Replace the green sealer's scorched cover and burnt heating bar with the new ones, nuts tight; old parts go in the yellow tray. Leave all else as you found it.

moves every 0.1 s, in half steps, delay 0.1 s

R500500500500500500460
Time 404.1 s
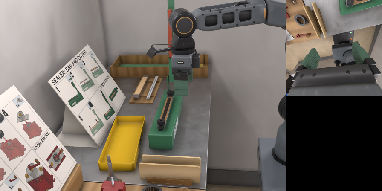C525 R521613496499600500525500597094e606568502

R505500494500508500460
R514500484499520497460
R525500469499536497460
R535500456500552500461
R543498447502564501500
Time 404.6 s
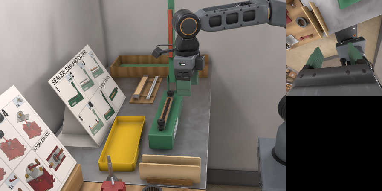C525 R526613489500600500548500587063e609568501

R548498442500570500500
R544500445500568500500
R538500454500558500500
R529500465498544499500
R522500475498534499500
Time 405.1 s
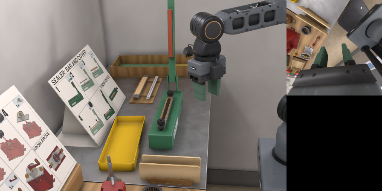C525 R536613477499600501585500552042e616567502

R514498484500520500500
R505500494500508500500
R501500498
hold
hold
B500500498
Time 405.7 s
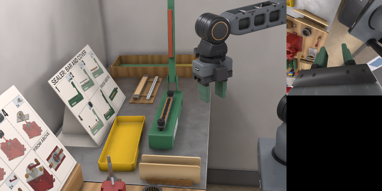C525 R539613474500600500591500540042e618567503

B500500494
B500500487
B500500480
R499500502 B500500474
B500500468
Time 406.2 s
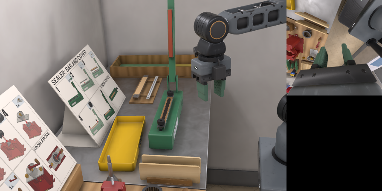C525 R538613477500600500593500538042e618567503

B500500462
B500500456
B500500451
B500500446
B500500441
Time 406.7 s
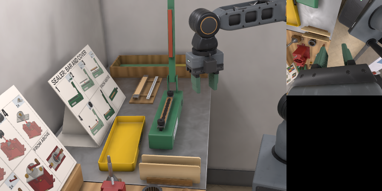C525 R536613491500600500597500524042e619567505

R499500502 B500500437
B500500433
B500500428
B500500424
B500500422
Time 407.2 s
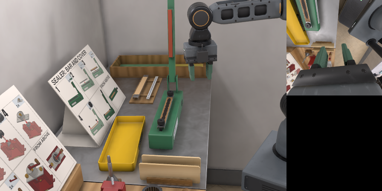C525 R537613514500600500600500500042e621567508

B500500419
B500500417
R502500501 B500500415
B500500414
B500500413
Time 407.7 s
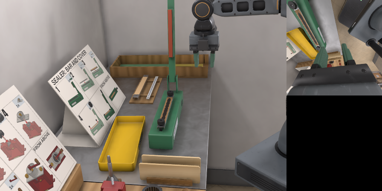C525 R546613542500600500595500470042e624567510

B500500413
B500500413
B500500414
B500500415
B500500416
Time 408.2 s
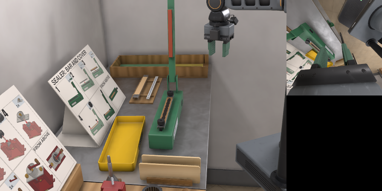C525 R564613566500600500581500441042e628567512

B500500417
B500500420
B500500424
B500500428
B500500431
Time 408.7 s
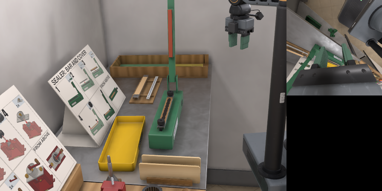C525 R587613583500600500560500420042e632567512

B500500435
B500500440
B500500446
R498500499 B500500450
B500500455
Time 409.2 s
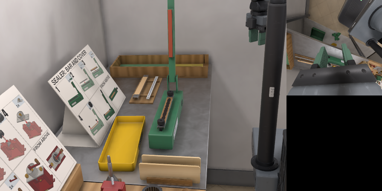C525 R609613591500600500538500407042e636567511

B500500461
B500500468
B500500474
B500500480
B500500486
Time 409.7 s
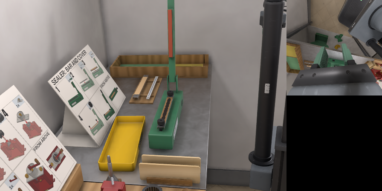C525 R621613593500600500527500404042e637567510

R498500499 B500500492
B503500497
B512500500
R501500503 B526500501
B540500501
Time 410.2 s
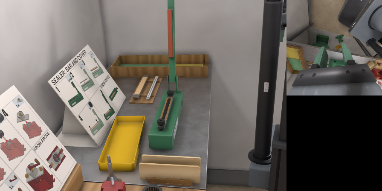C525 R624613595500600501524501403042e638567512

B551500501
B558500501
B560500501
B557500501
B551500501
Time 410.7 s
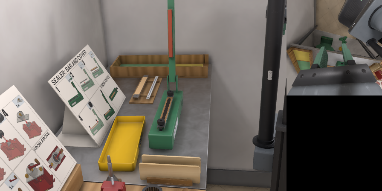C525 R635613620500600500524500403042e649567537

B541500501
B529500500
R499498497500500500500 B514500500
hold
hold
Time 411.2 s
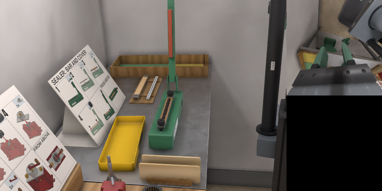C525 R643613637500600500524500403042e657567554

hold
hold
hold
hold
B500500502
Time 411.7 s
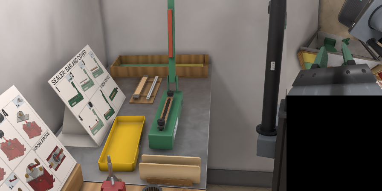C525 R643613637500600500524500403042e657567554

B501500507
B502500514
B504500521
B505500528
B505500533
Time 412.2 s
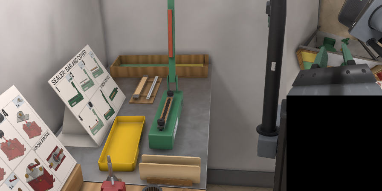C525 R640613637500600500528500404042e657567555

R498500499 B506500539
B507500544
B508500549
B508500554
B509501559
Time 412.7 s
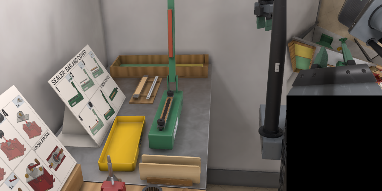C525 R627613638500600500542500409042e656567559

B510501564
B511501567
B512501571
B512501575
B512501578
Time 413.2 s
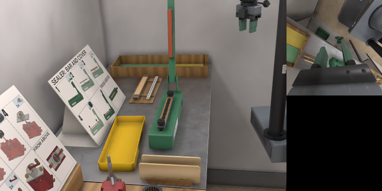C525 R604613634500600500564500423042e653567566

B513501580
R498500499 B514501583
B514501584
B513501586
B513501588
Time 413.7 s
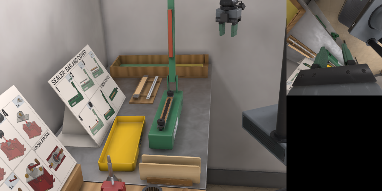C525 R582613624500600500583500444042e648567572

B514501587
B514501587
B514501587
B514501586
B513501584
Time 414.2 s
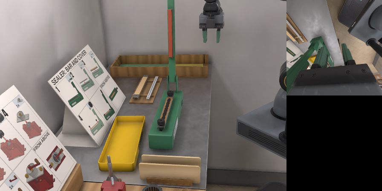C525 R562613605500600500596500473042e641567577

B513501583
B513501580
B513501577
B512501574
B511501570
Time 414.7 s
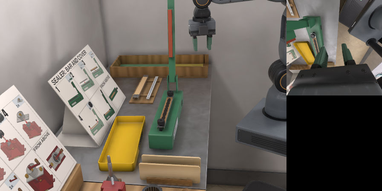C525 R549613582500600500600500503042e633567579

B510501566
B510501562
B509501558
R499500502 B508501552
B508501546
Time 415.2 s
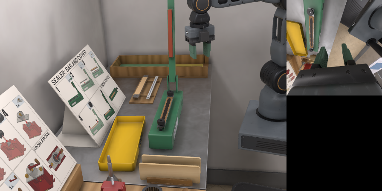C525 R544613560500600500596500529042e625567579

B507501541
R499500502 B506501535
B505501530
B504501524
B502501518
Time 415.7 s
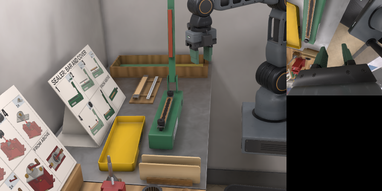C525 R543613549500600500591500542042e622567578

B501501511
B501501505
R499500502
hold
hold
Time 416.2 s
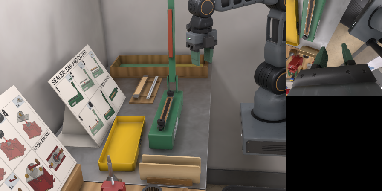C525 R543613546500600500590500544042e621567578

hold
B500500500
R500494500
R500482500e500482500
R500468500e500464500
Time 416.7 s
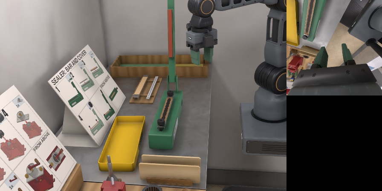C525 R543612546500600500590500544042e621567578

R500454500e500454500
R500446500e500456500
R500448500e500458500
R500456500e500458500
R500460500e500458500
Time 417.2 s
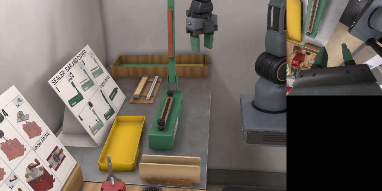C525 R543599546500600500590500544042e621557578

R500458500e500458500
R500460500e500458500
R500458500e500458500
R500460500e500458500
R499462502e500458500
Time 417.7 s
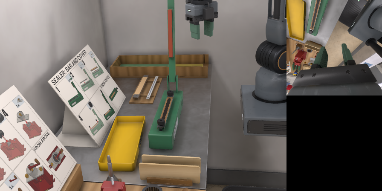C525 R543587546500600500590500544042e621543578

R499470502e502458501
R500482500e502472501
hold
hold
hold
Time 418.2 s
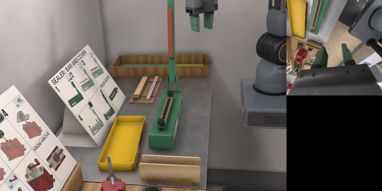C525 R543583546500600500590500544042e621537578

hold
R498502499500502500500
R491516496500510500500
R481532489500520500500
R466554478500532500500
R453574472500544500500
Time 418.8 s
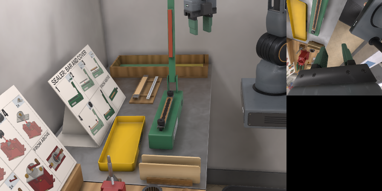C525 R540588544500600500594500535042e617537576

R444588468500552500500
R439596464500558500500
R439598464500560500500
R438600463500560500500
R438598463499560502500
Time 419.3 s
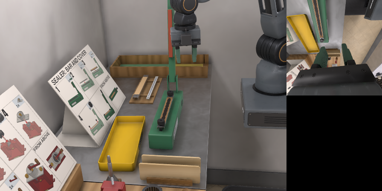C525 R527610536501600500600499490042e601540569

R438598463501560503500
R441596465502558501500
R443592466499556502500
R449580471499550502500
R459568475499540502500
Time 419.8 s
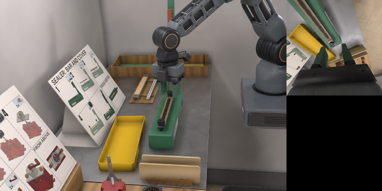C525 R509638526501600500577500437042e577553558

R469550482499530502500
R477534488499522502500
R487516494
hold
R500500500500500500500
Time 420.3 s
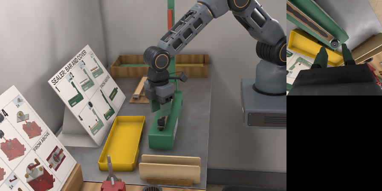C525 R503647522500600500563500422042e571559555

hold
hold
hold
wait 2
R501522498500500500496
R502544496
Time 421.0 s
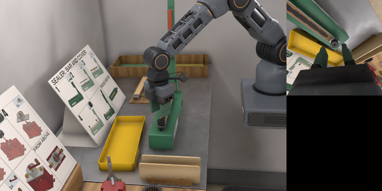C525 R503648522500600500563500422042e571559555

R501552498
R500544500
R502524501
R500508500
hold
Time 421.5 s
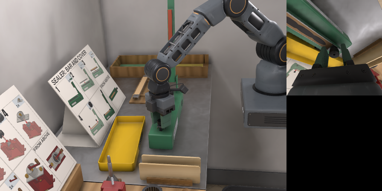C525 R503658522500600500563500422038e567563553

R500500500500500500462
hold
hold
hold
hold
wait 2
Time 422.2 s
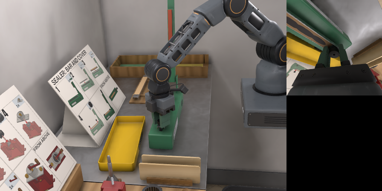C525 R503658522500600500563500422025e567563553

hold
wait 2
R500498500500456500500
R500498500500412500500
R500498500500394500500
R500498500500394500500
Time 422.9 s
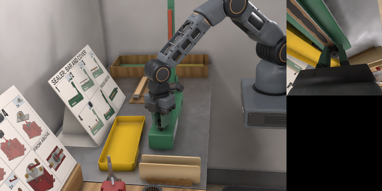C525 R503658522500600500584500446025e567563553

R501498498498394499500
R501498498498392499500
R503500499498392499500
R503500499498394499500
R503500499498394499500
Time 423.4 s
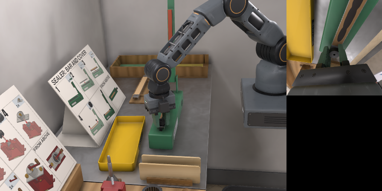C525 R503658522500600501591500541025e567563553

R503500499498392499500
R503500499498392499500
R503500499498394499500
R502500501498394499500
R502500501498392499500
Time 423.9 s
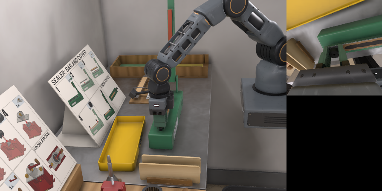C525 R503658522499600500516500599024e567563553

R502500501498392499500
R502500501498392499500
R502500501499392497500
R502500501499392497500
R502500501498392499500
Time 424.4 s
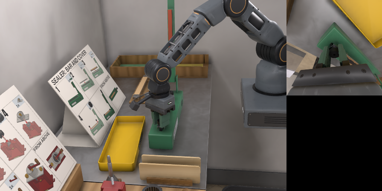C525 R503658522500600500426500567024e567563553

R502500501498394499500
R502500501500394500500
R502500501500392500500
R502500501500392500500
R502500501500400500500
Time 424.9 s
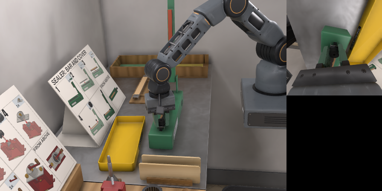C525 R503658522500600500406500465024e567563553

R502500501500438500500
R502500501500476500500
hold
hold
R502500501500500500510
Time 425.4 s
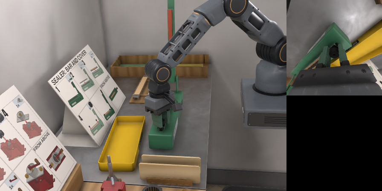C525 R503658522500600500427500432024e567563553

hold
hold
hold
R500500500500502500500
hold
R500500500500508500500
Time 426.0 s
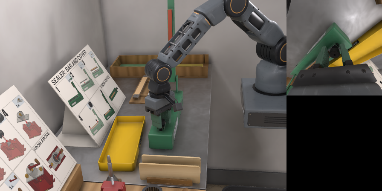C525 R503658522500600500426500432034e567563553

R500498500500544500500
R499498502500584500500
R497500501500604500500
R500500500500608500500
R500500500500608500500
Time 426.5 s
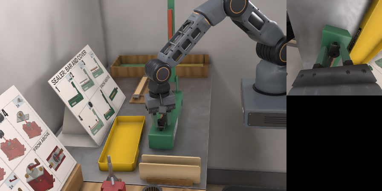C525 R503658522500600500401500488034e567563553

R500500500500606500500
R500500500502606501500
R500500500503608499500
R500498500500608500500
R500500500500608500500
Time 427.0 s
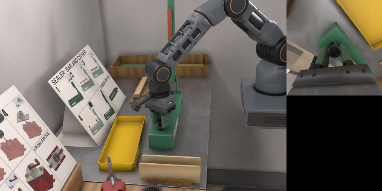C525 R503658522500600500435500576034e567563553

R500500500500608500500
R500500500500606500500
R500498500500606500500
R500498500500608500500
R500500500500608500500
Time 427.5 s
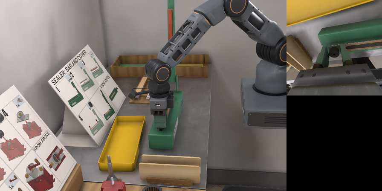C525 R503658522500600500529500596034e567563553

R500500500502608501500
R500500500502606501500
R500500500500606500500
R500500500500608500500
R499500502500608500500
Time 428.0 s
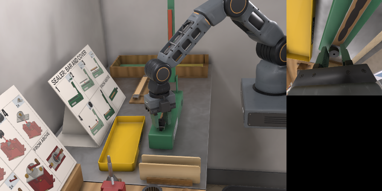C525 R503658522500600500596500528034e567563553

R500500500500606500500
R500500500500606500500
R500498500500608500500
R500498500502600501465
R500500500502564501500
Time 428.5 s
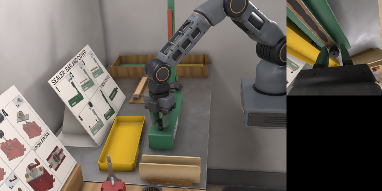C525 R503658522500600500576500435034e567563553

hold
hold
hold
hold
R500500500498492499500
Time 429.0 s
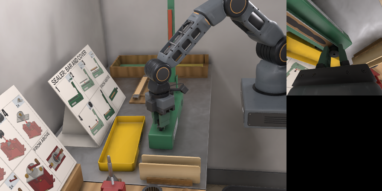C525 R503658522499600500563501422024e567563553

R500500500498456499500
R500500500498416499500
R500500500498396499500
R500500500498392499500
R500500500499394497500
